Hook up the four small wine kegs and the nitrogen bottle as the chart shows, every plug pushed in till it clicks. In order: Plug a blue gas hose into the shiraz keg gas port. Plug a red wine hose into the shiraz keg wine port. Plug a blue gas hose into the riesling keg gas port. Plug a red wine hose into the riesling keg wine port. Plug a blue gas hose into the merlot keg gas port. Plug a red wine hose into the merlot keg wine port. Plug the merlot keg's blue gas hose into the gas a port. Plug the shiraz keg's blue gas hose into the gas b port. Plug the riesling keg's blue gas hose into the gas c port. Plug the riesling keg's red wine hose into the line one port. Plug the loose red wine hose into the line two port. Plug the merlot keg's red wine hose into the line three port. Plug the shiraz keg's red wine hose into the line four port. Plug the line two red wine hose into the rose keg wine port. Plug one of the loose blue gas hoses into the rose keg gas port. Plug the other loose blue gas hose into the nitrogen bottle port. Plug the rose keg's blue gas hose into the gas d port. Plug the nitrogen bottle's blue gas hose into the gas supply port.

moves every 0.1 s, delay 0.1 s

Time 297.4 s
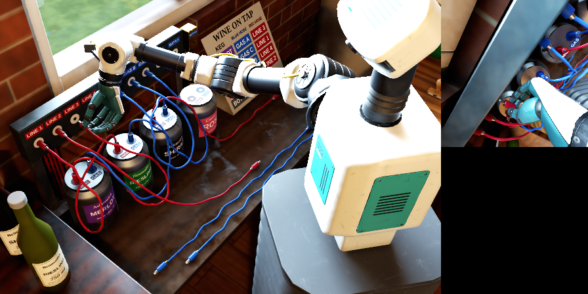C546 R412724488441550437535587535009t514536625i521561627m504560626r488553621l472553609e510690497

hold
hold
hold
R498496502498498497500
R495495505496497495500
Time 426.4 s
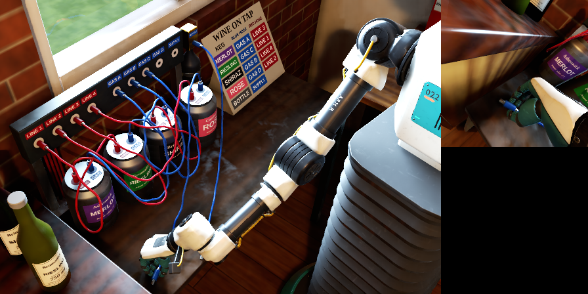C546 R459792415497600491404499527012t515532625i521560626m504560625r487555622l472556609e551715448

R503500501t502520493i499489496m500496499r500499499
R503495501t503528489i499484494m500494498
R503486501
R502474500
R502466500t503527488i499482493m501493497r500497499l500499500
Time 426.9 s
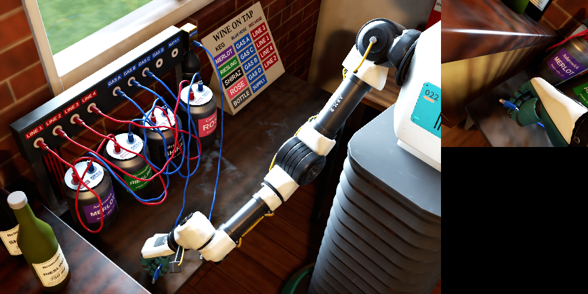C546 R459788416497600491404500527009t515535624i521560626m504559625r487556622l472556609e553718450

R502463500
R502472500
R501485499
Rr501495498
hold
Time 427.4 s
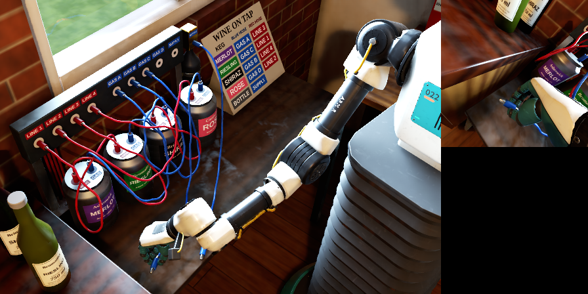C546 R459778416497600491404500527009t515535624i521560626m504559625r487555622l472555609e555719452

hold
hold
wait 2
R502496500
R502485499499503500500
R504471499497506501500
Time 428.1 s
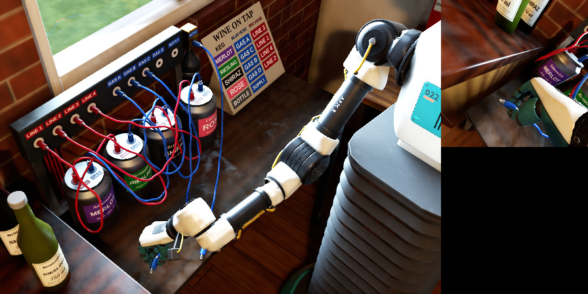C546 R460777416497600491404500527009t515535624i521560626m504559625r487555622l472555609e555719452

R508456498495510502500
R512448498493512501500
R515442498492513501500
R517443500492512501500
R520444502492512502500
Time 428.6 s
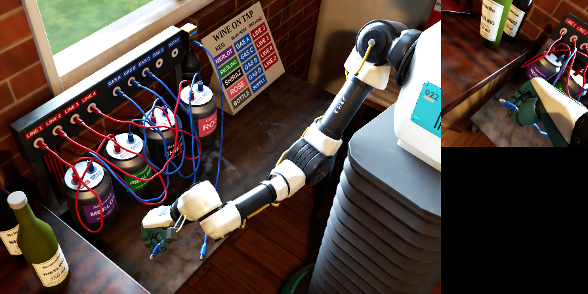C546 R464754415492598481410502544009t515535624i521560626m504559625r487555622l472555609e559722453

R521445504491511502500
R523444506491510501500
R523445508491510501500
R523445509490510501500
R522447509490509502500
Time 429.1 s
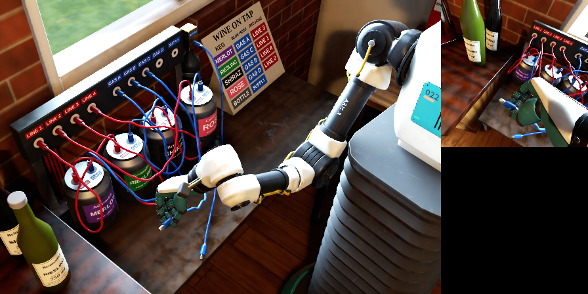C546 R474727417484593468420507559009t515535624i521560626m504559625r487555622l472555609e562722451

R518456508492507501500
R514467506494505501500
R508481503
R504492500499501500500
hold
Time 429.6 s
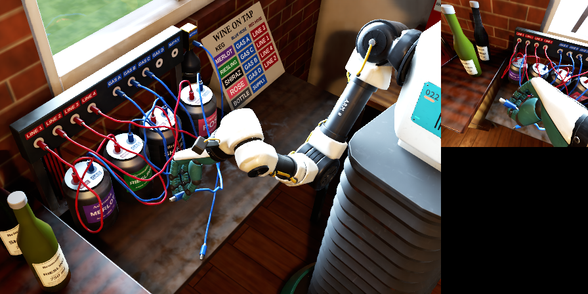C546 R480711420479589459425512565009t515535624i521560626m504559625r487555622l472555609e561721449

hold
hold
hold
hold
hold
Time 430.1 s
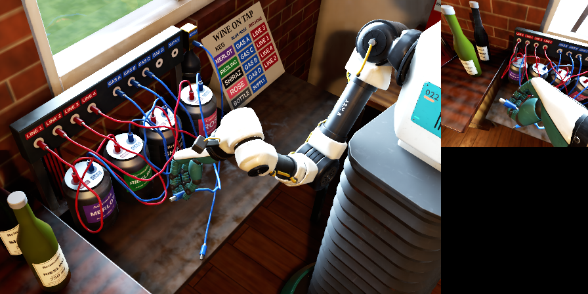C546 R480711420480589459425513565009t515535624i521560626m504559625r487555622l472555609e561721449

hold
B500500499
B499496491
B497490475
B495484457
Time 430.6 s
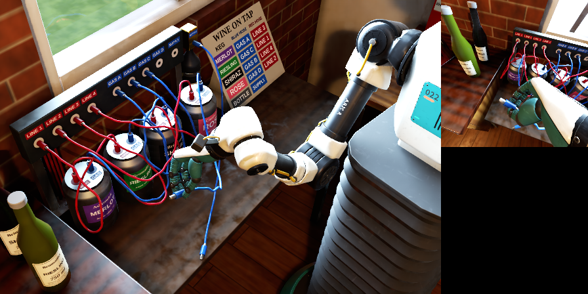C546 R479711425478589460427512567009t515535624i521560626m504559625r487555622l472555609e560721452

R501499504 B493479443
B492475435
B491473430
B491474431
B492477439
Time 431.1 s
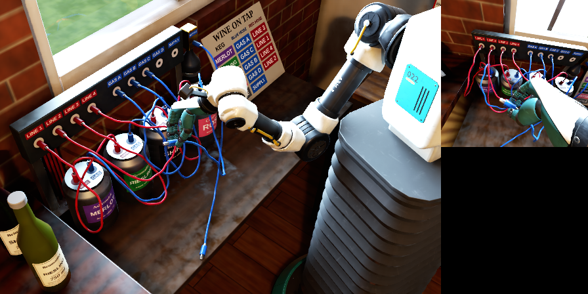C546 R474711472470589466444513582009t515535624i521560626m504559625r487555622l472555609e559721479

B494482452
B496488469
B499495487
hold
hold
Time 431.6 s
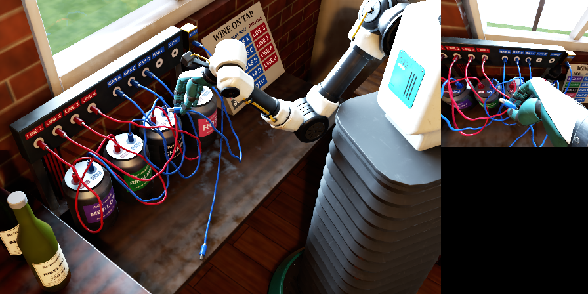C546 R476711491467589469453513587009t515535624i521560626m504559625r487555622l472555609e561721489

hold
hold
hold
hold
hold
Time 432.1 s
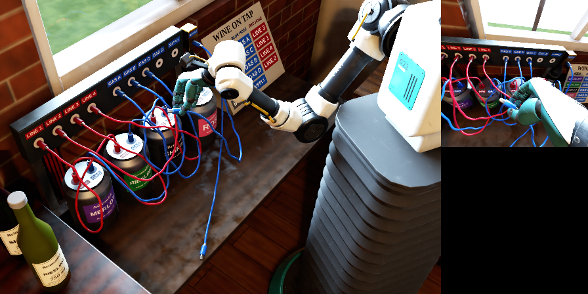C546 R475711491467589469452513587009t515535624i521560626m504559625r487555622l472555609e561721490

hold
hold
hold
hold
hold
R495499512498503500500
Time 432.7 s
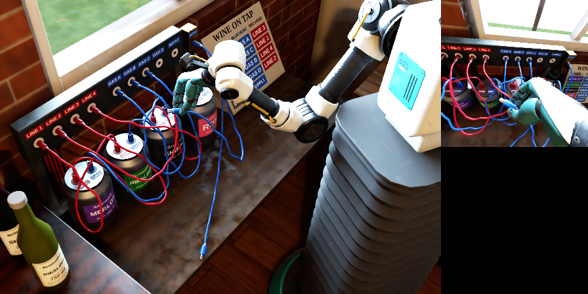C546 R475711491467589469452513587009t515535624i521560626m504559625r487555622l472555609e561721490

R487500524495507501500
R480501538493510501500
R479500545491513500500
R481499548490514499500
R484498547489514498500
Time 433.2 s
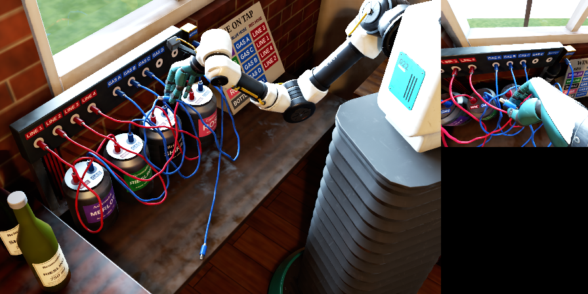C546 R466712509461585464469524592009t515535624i521560626m504559625r487555622l472555609e554717514

R489498543488514497500
R492497541488515496500
R497498538488515495500
R500498536488515494500
R504498533488515493500
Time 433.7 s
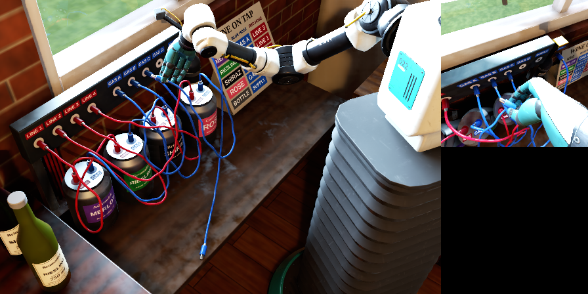C546 R462712531457579457498547588009t515536624i521560626m504559625r487555622l472555609e551706540

R506497529488515493500
R508499526489514493500
R509502524489514493500
R509506522489515493500
R508511521488515493500
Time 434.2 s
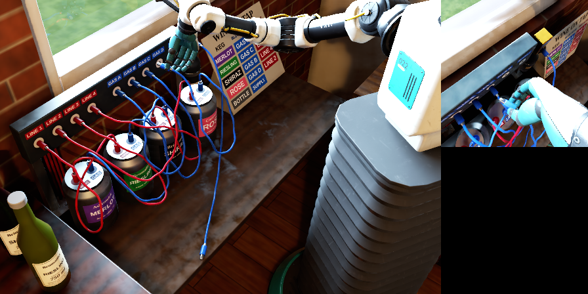C546 R465714543455576453523560576009t515535624i521560626m504559625r487555622l472555609e555693558

R506518520488515493500
R503521519488514495500
R501519515490512496500
R500512511493509498500
R500505505496505499500
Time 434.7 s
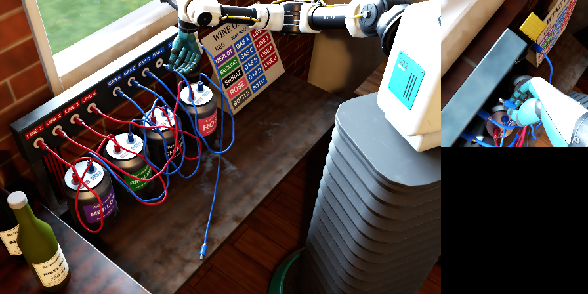C546 R465723552450571450544570556009t515536624i521560626m504559625r487554622l472555609e558687565

hold
hold
hold
hold
hold
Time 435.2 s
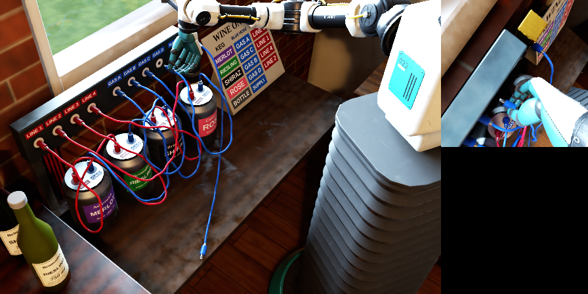C546 R465723552450571450544571555009t515535624i521560626m504559625r487554622l472555609e558687566

hold
hold
hold
hold
hold
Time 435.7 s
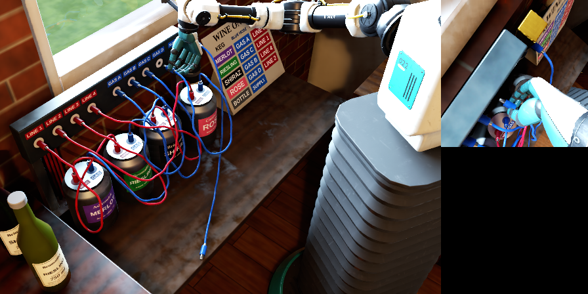C546 R465723552450571450544571555009t515535624i521560626m504559625r487554622l472555609e558687566

hold
hold
hold
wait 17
R497498502500500501500
R494498505
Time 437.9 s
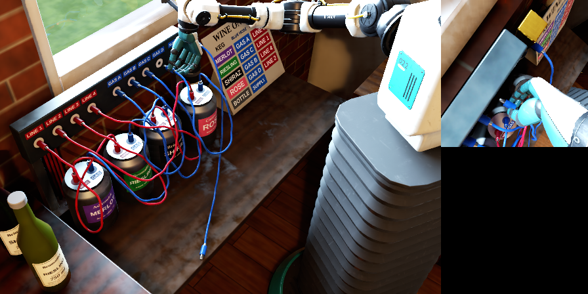C546 R465723553449570450544571555009t515535624i521560626m504559625r487554622l472555609e558687565

R493498506
R494498505
R495498503
R496498503
R496498503
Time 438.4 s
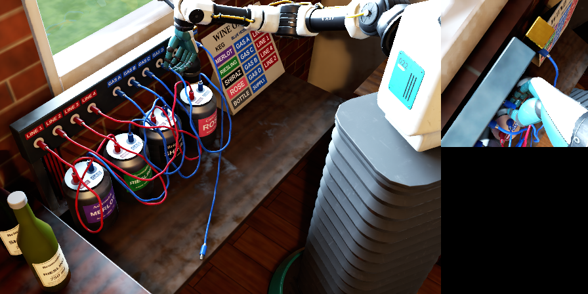C546 R462723555449570450544571555009t515535624i521560626m504559625r487554622l472555609e555689562

R496499503
R497498502501501501500
R499498501
hold
R499499501500500500500
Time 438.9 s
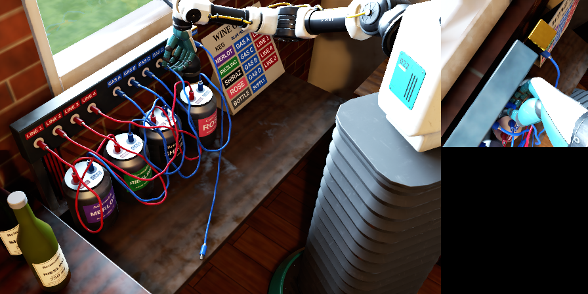C546 R461723556449570451544571555009t515535624i521560626m504559625r487555622l472555609e554689561

hold
hold
hold
R498498501
R496498503500501500500t505535482i499477490m500491496r501494498
R495498504499501499500t505537481m500490496
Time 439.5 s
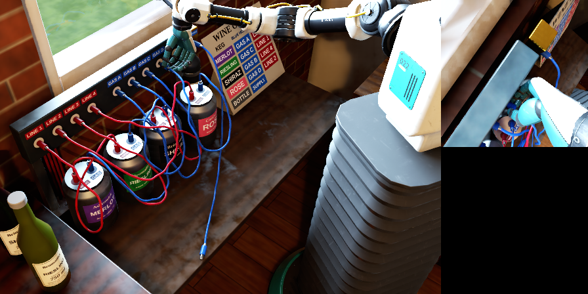C546 R460723556449570451544571555009t515536624i519560626m504559625r487554622l472555609e553689560

R495498504499501499500i501476490
Rt506538481r501494498
hold
hold
R497499504500501499500
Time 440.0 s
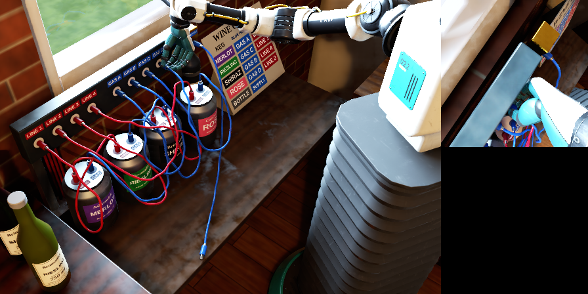C546 R459723557450570450545571554009t513535624i516560626m503559625r487553622l472555609e551689558

R495499506
R494499507499502499500
R493499507
R493499507500502500500t509539480i504475490m502488495r501493497l500499500
hold
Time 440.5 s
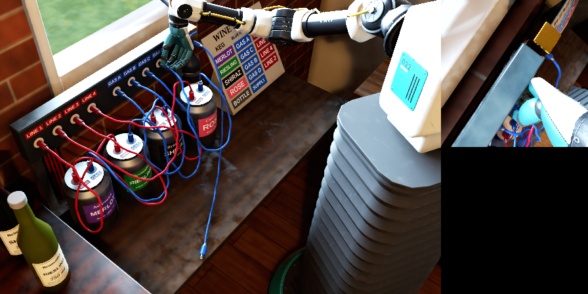C546 R459723557451570449547571552009t511536624i518560626m504560626r486554622l472554609e548689555

hold
hold
hold
hold
hold
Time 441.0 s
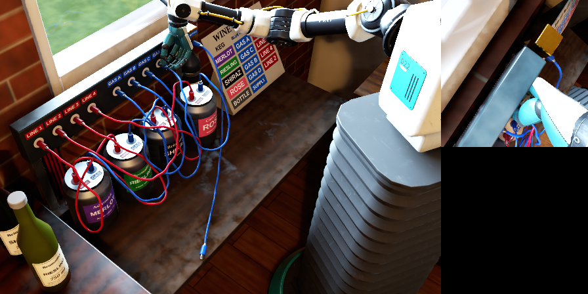C546 R458723558451570449547571552009t511535624i520559626m504560626r486554623l472554609e548689555

hold
hold
hold
R499498500t509538481l500499500
R502499497500500500500t507529488i500482493m500491496r502497498l500503500
R504498498t504509497i500496497m500499498r501505499l499509500
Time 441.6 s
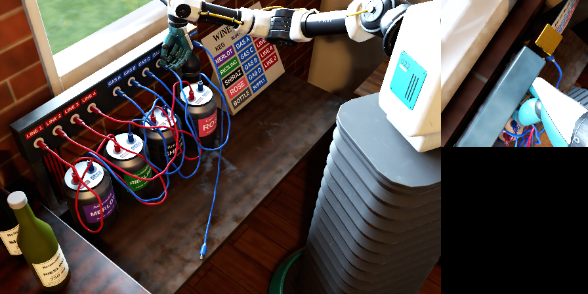C546 R458723558450570449547571552010t512535624i521559626m504560626r486554622l472553609e549689556

R505496499t503495500i500506499m500505499r501508499l500509500
R509490503t502493500i499506499m500506500r500509499l501510500
R514484507t502493500i500506499r500508500l501507500
R521477510t501496500i500503500
R523475506500499501500t500499500i500501500m499500500r500502500
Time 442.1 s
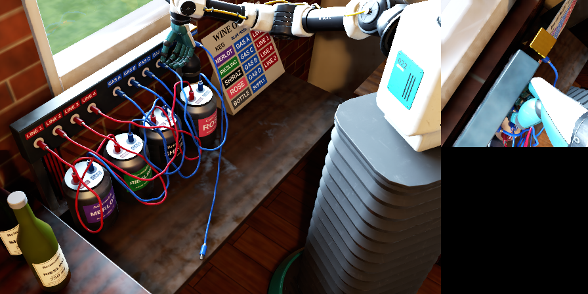C546 R462720560451570449547571552023t515528624i521566625m504566625r487565621l473567609e555683565

R518473488500494500500i500499501m500499500
R508474467500490500500t500501500i500499500
R501476453500487502500
R497479453500488503500
R498486469499492502500
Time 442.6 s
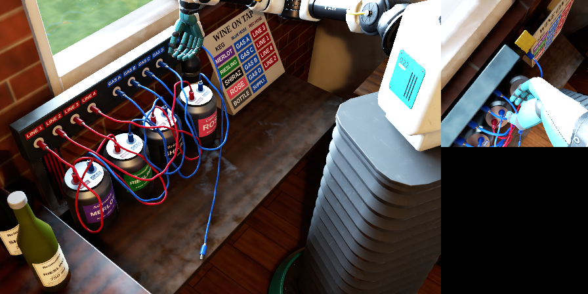C546 R467708548456570443538572558022t515528624i521565625m504565625r487566621l472568609e556680568

R500493487
R502498499
hold
hold
hold
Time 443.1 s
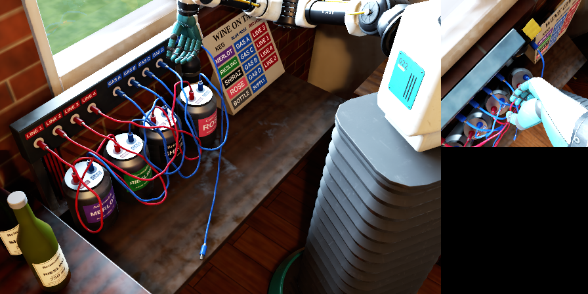C546 R467706543458569440535573559022t515528624i521565625m504565625r487566621l472568609e555681566

hold
R500499498
hold
hold
R501498499
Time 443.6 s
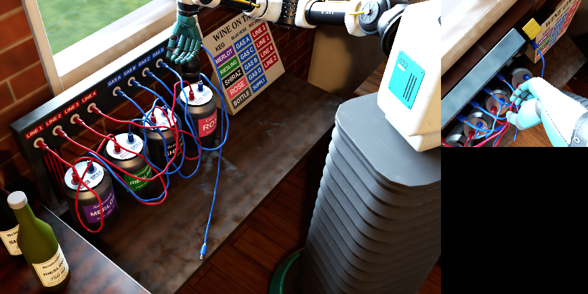C546 R467706543458569440535573559022t515528624i521565625m504565625r487566621l472568609e554682566

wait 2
B500500503
B501501511
B503503523
B504504537
B505505549
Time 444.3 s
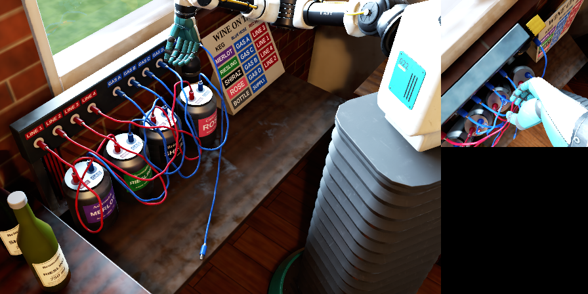C546 R462706533462568438531573561022t515528624i521565625m504565625r487566621l472568609e548682560

B506506559
B507508567
B507509574
B507509578
B508509581
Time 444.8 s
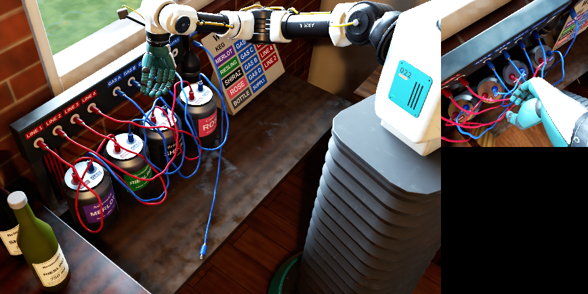C546 R449706493476569431518573566022t515528624i521565625m504565625r487566621l472568609e525682535

B508509582
B508509578
B507508574
B507507568
B506506560
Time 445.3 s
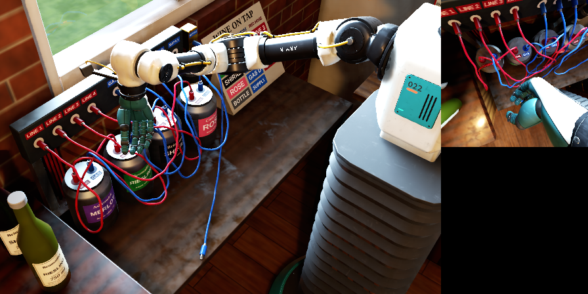C546 R446706439496569428498573569022t515528624i521565625m504565625r487566621l472568609e507682501

B505506549
B503505539
B502503525
B501501512
hold
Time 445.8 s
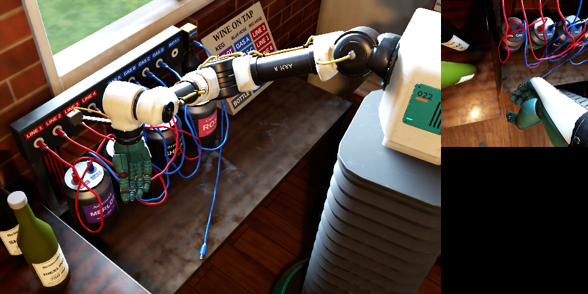C546 R451706411506569428489572568022t515528624i521565625m504565625r487566621l472568609e503682485

hold
hold
hold
hold
R503507500502496502500
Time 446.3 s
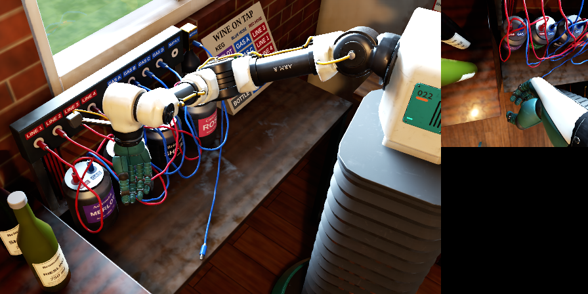C546 R451706412506569427489573568022t515528624i521565625m504565625r487566621l472568609e503682485

R505516502504492505500
R508526504506488507500
R509530505508486509500
R511533505509485509500
R514533505509485509500
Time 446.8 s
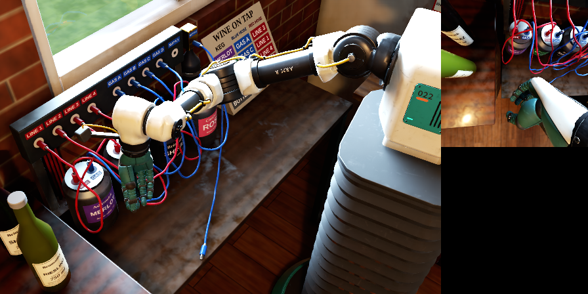C546 R453717414511576436469564570022t515528624i521565625m504565625r487566621l472568609e507689487

R515533506509484510500
R516532507509484510500
R518532508509485509500
R521532509509485509500
R523531510509485509500
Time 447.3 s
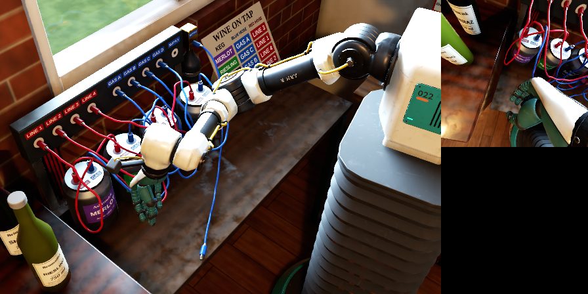C546 R461735418513587452442546567022t515528624i521565625m504565625r487566621l472568609e515700491

R525531512509485510500
R527531514509485510500
R528530516509484509500
R529530517508484509500
R530530517508484508500
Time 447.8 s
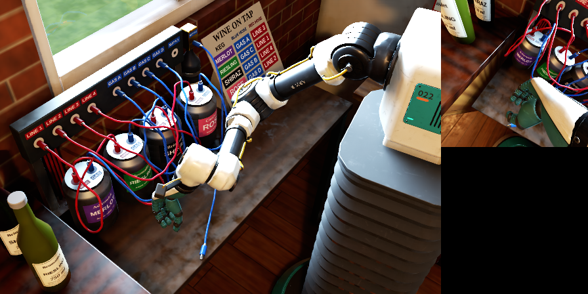C546 R475753427508595471417523551022t515528624i521565625m504565625r487566621l472568609e531711499

R531530517508484508500
R530530517509484508500
R529531517509483508500
R526531514508484507500
R519528509507487506500
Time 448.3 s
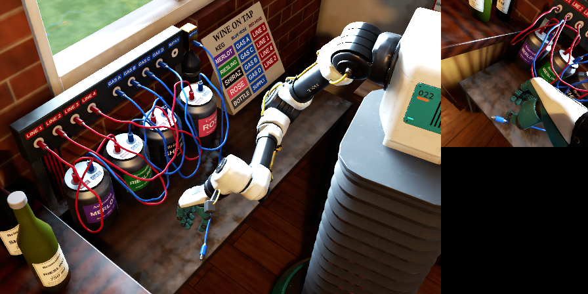C546 R488767435502599485405506530022t515528624i521565625m504565625r487566621l472568609e553720506

R512522504505490504500
R505512501
R502504499501498501500
hold
hold
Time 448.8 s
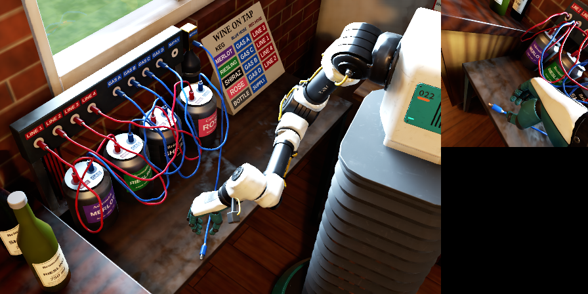C546 R492775438498600491402500518022t515528624i521565625m504565625r487566621l472568609e561722506

hold
hold
hold
R499499498
hold
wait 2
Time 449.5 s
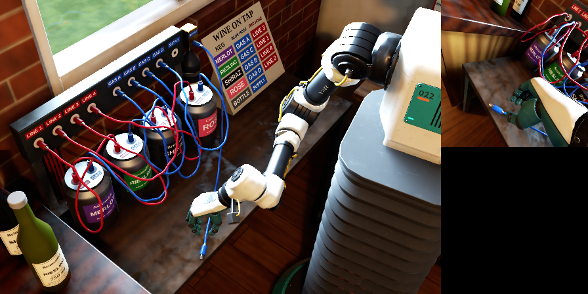C546 R491775437498600491402500518022t515528624i521565625m504565625r487566621l472568609e560722505

R499513496500501500500
R498528493
R498533493500502500500
R498527494
R499520496
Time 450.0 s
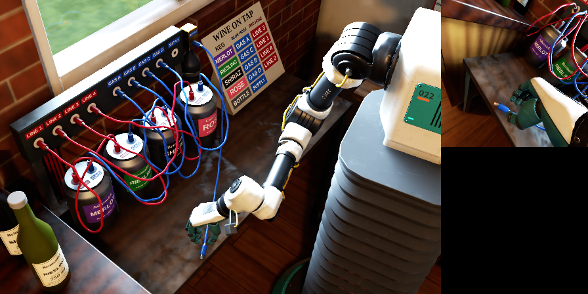C546 R490787435498600491402500520022t515528624i521565625m504565625r487566621l472568609e564726498

R500517498
R501513500
R501510500
R501505499
R501503499
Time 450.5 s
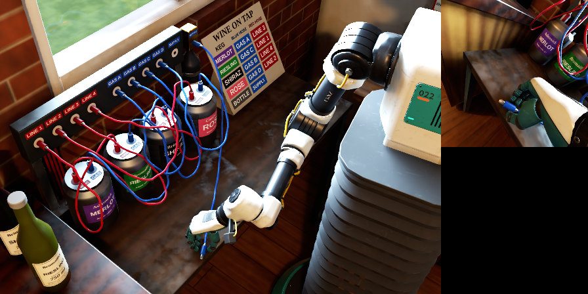C546 R490792435498600491402499520022t515528624i521565625m504564624r487566621l472568609e565727496

Rm500502501
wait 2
Rt500504500i500496500m500497501r500496500l500495500
hold
Ri500496500r500495500l500495500
Rt500503500i500496500m500496501r500495500l500495500
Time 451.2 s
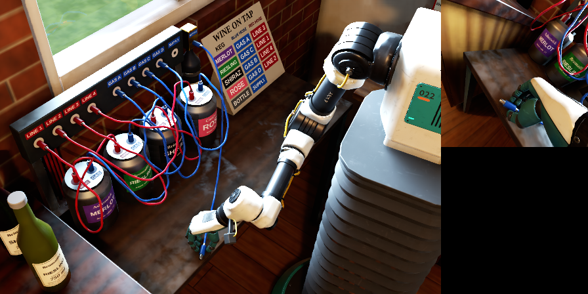C546 R490792435497600491402499520016t515531624i521562625m504562624r487562621l472563609e565727496

Rt500503500i500496500r500495500l500495500
Rt500499500i500501500m500496501r500495500l500495500
Ri500501500m500496501r500495500l500494500
Rm500496500r500495500l500495500
Rt500504499i500497499m500501500r500499500l501500500
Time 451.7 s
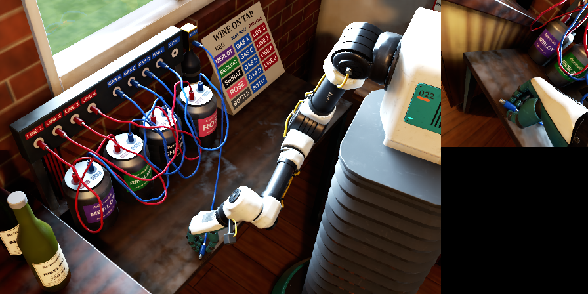C546 R490792435497600491402499520015t515530624i521561626m504558625r487555622l472554609e565727496

Rt501509498i500495499m500500499
Rt501511498i500495499
Rl500501500
hold
Rt501509497i499494498m500498500r500499500
hold
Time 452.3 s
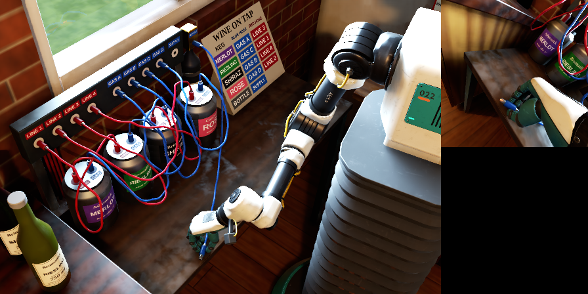C546 R490792435498600491402500520012t515533624i521560626m504559624r487556622l473557609e565727496

hold
R502498500t501516495i500491497m500496499r500499500l500499500
R502493500t502525490i499486495m500494498
R501483500t503527489i499485494
R500473499t502523491i499487495
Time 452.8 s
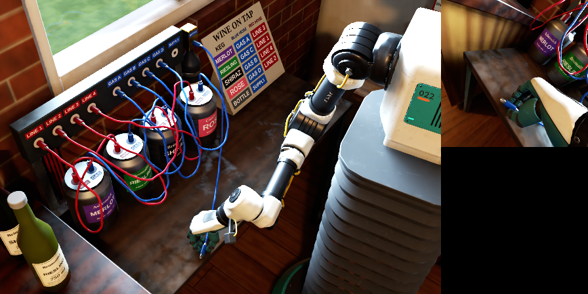C546 R490791435498600491402500520010t515534624i521560625m504559625r487556622l473556609e565727497

R501466499t502518494i500489496m501495498
R501466499
R501476499r500498499
Rt502521492i499487496m500494498
Rt502519493i499488496
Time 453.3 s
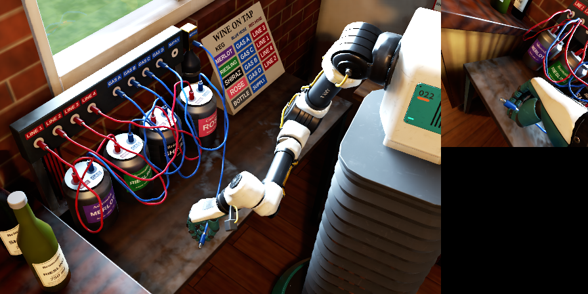C546 R490778435498600491402500520010t515534624i521560625m504559625r487555622l473556609e561724501

hold
hold
hold
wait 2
R501485496499503502500
R502471493499507505500
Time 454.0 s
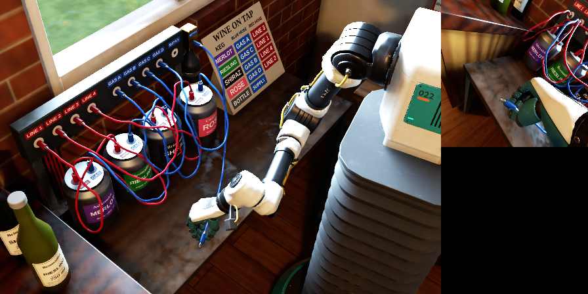C546 R490776435497600491402499522010t515534624i521560626m504559625r487555622l473556609e562724501

R503457487498510507500t502520493i500487496
R504450484497511508500
R504444482496511508500t502523492i499486495m501493498r501498500
R504444484496511508500t503526490i498484494m501492497r501497500l500499500
R504443485495511508500t503527489i498483494
